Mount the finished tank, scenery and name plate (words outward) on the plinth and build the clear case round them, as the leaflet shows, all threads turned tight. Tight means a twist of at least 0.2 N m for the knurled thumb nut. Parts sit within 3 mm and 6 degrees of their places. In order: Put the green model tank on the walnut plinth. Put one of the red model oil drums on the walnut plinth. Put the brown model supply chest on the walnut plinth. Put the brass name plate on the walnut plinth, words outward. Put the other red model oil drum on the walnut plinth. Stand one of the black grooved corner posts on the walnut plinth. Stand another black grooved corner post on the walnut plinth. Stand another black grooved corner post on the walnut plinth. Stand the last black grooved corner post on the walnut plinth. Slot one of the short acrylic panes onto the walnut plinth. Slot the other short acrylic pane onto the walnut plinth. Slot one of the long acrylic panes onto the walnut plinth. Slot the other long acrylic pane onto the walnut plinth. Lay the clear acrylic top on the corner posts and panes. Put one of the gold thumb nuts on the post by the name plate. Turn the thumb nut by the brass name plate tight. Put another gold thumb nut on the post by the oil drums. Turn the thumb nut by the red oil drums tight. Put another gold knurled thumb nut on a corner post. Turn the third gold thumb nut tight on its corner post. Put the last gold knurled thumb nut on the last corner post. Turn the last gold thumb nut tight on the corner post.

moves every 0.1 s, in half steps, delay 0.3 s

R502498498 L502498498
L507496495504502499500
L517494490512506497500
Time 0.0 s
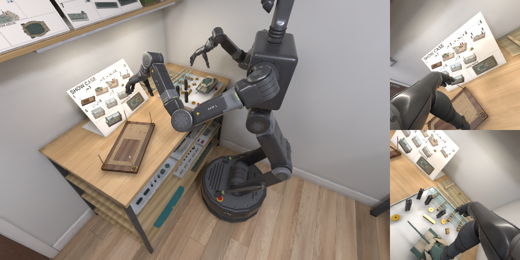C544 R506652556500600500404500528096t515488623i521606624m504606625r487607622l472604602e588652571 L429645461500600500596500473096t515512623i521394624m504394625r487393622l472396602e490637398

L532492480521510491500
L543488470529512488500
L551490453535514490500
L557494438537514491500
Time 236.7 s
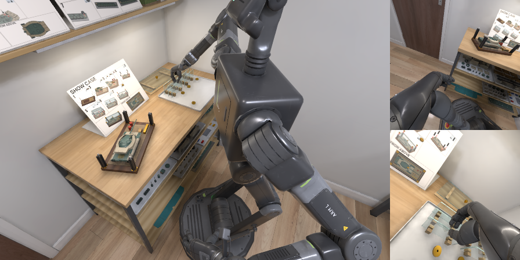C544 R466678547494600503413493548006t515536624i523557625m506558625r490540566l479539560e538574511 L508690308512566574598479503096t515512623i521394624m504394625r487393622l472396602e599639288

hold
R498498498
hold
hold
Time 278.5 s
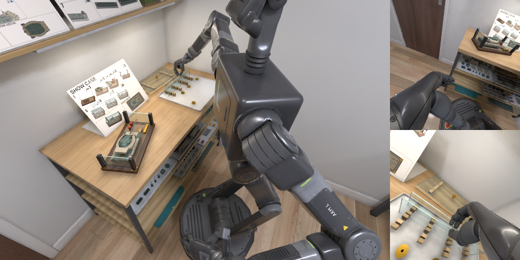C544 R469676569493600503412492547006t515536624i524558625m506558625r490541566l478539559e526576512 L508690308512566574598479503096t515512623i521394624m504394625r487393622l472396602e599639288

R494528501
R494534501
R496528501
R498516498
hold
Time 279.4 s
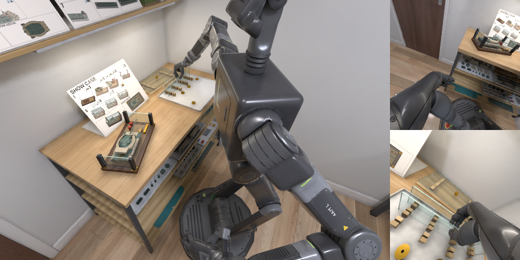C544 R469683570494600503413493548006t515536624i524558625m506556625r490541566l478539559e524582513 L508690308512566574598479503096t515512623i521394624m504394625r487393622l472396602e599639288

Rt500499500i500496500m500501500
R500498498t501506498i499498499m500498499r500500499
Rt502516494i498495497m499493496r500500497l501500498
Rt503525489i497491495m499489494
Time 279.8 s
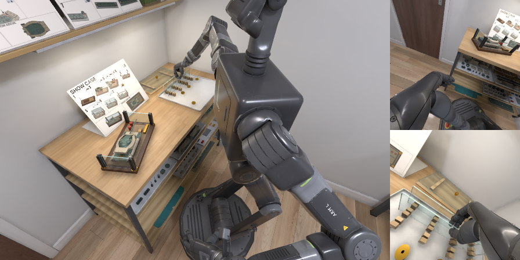C544 R469683570494600503413493548001t515538625i524554625m506554625r490541566l478539559e524582513 L508690308512566574598479503096t515512623i521394624m504394625r487393622l472396602e599639288

Rt503524489i497489495m499489494r500500497l501500497
Rr500500497
Rt503522490m499488494r500500497l500500498
Rr500500497l500500498
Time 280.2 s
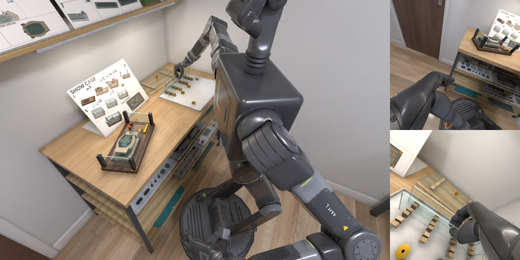C544 R469683570494600503413493548000t515541624i523554625m506554625r490541564l479539558e524582513 L508690308512566574598479503096t515512623i521394624m504394625r487393622l472396602e599639288

Rr500500497l500501498
hold
Rr500501497l500501498
hold
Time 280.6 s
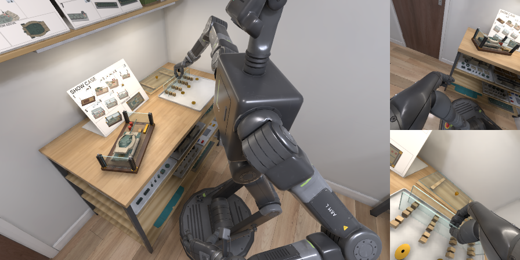C544 R469683570494600503413493548000t515541623i523553625m507553625r490540560l479540554e524582513 L508690308512566574598479503096t515512623i521394624m504394625r487393622l472396602e599639288

hold
Rr499501498l500501498
hold
hold
Rr500501500l501498502
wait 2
Rl502498502
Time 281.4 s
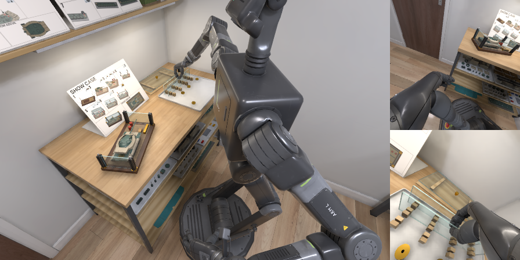C544 R469683570494600503413493548000t515541623i523553625m507553625r490542556l478542551e524582513 L508690308512566574598479503096t515512623i521394624m504394625r487393622l472396602e599639288

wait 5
R498488498
R498480498
R498468498
R498460496
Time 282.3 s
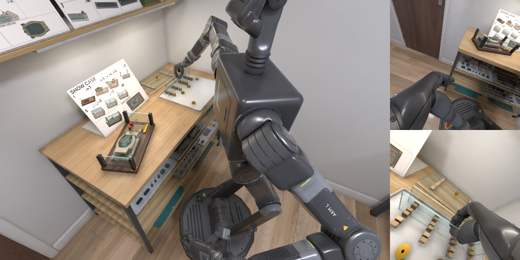C544 R469683570494600503413493548000t515541623i523553625m507553625r490543557l480538554e524582513 L508690308512566574598479503096t515512623i521394624m504394625r487393622l472396602e599639288

R500438498
R500420498
R498400498
R497392492
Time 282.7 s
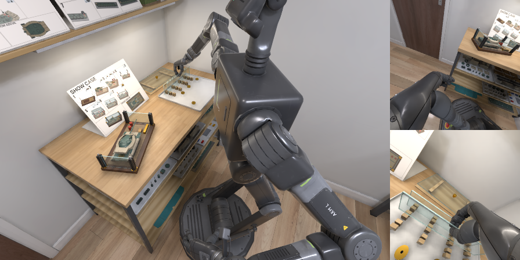C544 R469677570494600503413493548000t515541623i523553625m507553625r490543557l480538554e525578512 L508690308512566574598479503096t515512623i521394624m504394625r487393622l472396602e599639288

R490400469500498500500
R483420442500496500500
R475454414500494500500
R473482399500492500500
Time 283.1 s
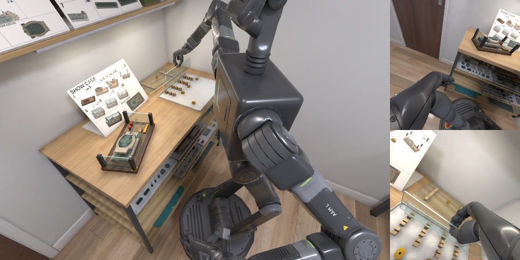C544 R469658569494600504413493548000t515541623i523554625m507553625r490543557l480538554e526564509 L508690308512566574598479503096t515512623i521394624m504394625r487393622l472396602e599639288

R470496389498492500500
R470498387498492500500
R470498387500492500500
R468498389500492500500
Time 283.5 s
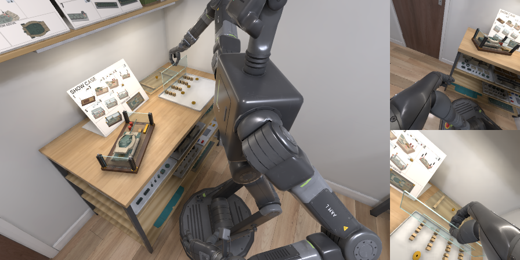C544 R464650552494600504411493544000t515541623i523554625m507553625r490543557l480538554e530551504 L508690308512566574598479503096t515512623i521394624m504394625r487393622l472396602e599639288

R468498387500492500500
R470498389500492500500
R470498389500492500500e502506502
R468498387498490500500e492506503
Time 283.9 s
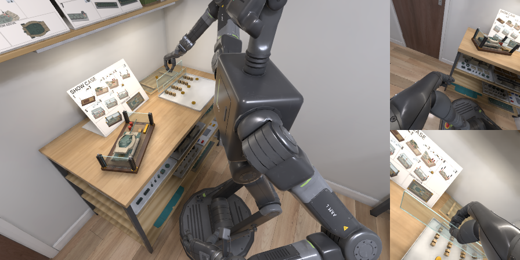C544 R458650530493600503408492540000t515541623i523554625m507553625r490543557l480538554e534548502 L508690308512566574598479503096t515512623i521394624m504394625r487393622l472396602e599639288

R468498389498492500500e483510506
R464498390500492500500e475516511
R458498390500492500500e466526514
R452498395500492500500e456536518
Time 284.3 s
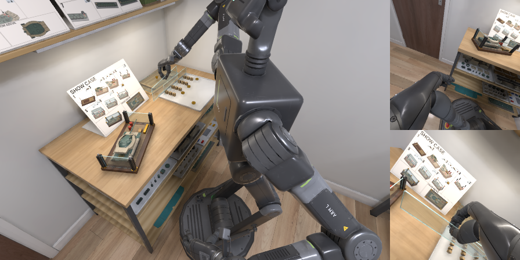C544 R453650507493600503406492534000t515541623i523554625m507553625r490543557l480538554e535549502 L508690308512566574598479503096t515512623i521394624m504394625r487393622l472396602e599639288

R445498398500492502500e450552522
R439498401500492502500e443572525
R438500409500492502500
R437498413500492500500
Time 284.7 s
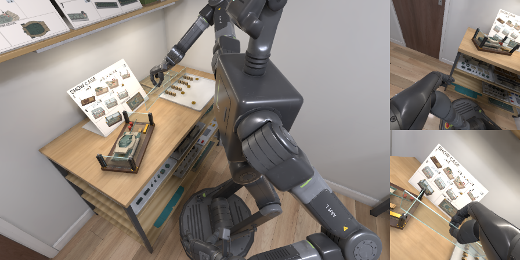C544 R443650484492600503404492528000t515541623i523554625m507553625r490543557l480538554e525557506 L508690308512566574598479503096t515512623i521394624m504394625r487393622l472396602e599639288

R443498429500494502500
R453498445498496502500e476706501
R460498453500496502500e471692477
R457496447500494500500e451650460
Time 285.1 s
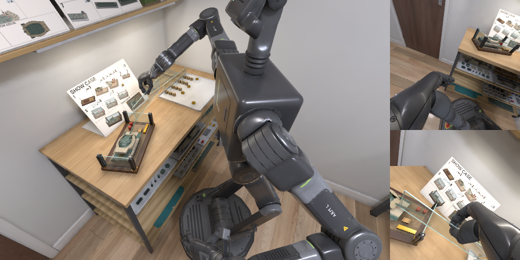C544 R432650468492600503403492524000t515541623i523554625m507553625r490543557l480538554e516574511 L508690308512566574598479503096t515512623i521394624m504394625r487393622l472396602e600639288

R447498430500494500500e426624441
R433500416500494500500e408604429
R426498407500492502500
R426498407500492502500
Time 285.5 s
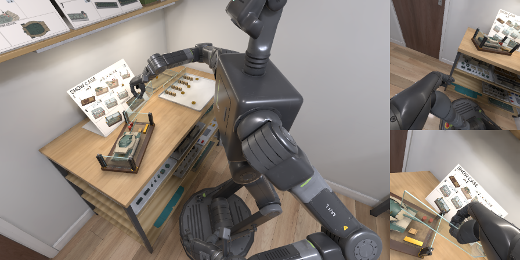C544 R424650458492600502403491521000t515541623i523554625m507553625r490543557l480538554e510611508 L508690308512566574598479503096t515512623i521394624m504394625r487393622l472396602e600639288

R428498408500492502500
R430498410500492502500
R428498410500492502500
R433502416500494502500
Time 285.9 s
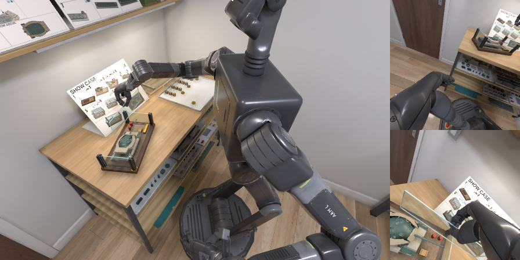C544 R410650440491600501402491516000t515541623i523554625m507553625r490543557l480538554e491629493 L508690308512566574598479503096t515512623i521394624m504394625r487393622l472396602e600639288

R452520442500496500500
R476536471500498500500
R493530493
hold
